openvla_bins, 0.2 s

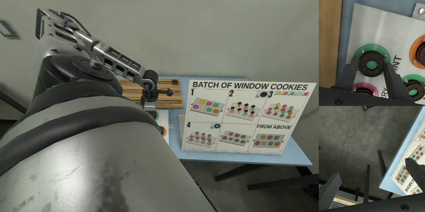R 305 110 37, 0 64 77, -54 -64 54, 110. L -36 39 576, 0 65 76, -4 76 -65, 43. Base. Head 57 50. Camera 500, 0 -64 -77

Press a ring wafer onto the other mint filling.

128 128 128 128 128 128 255 128 128 128 128 128 128 136 128 128 128 128 128
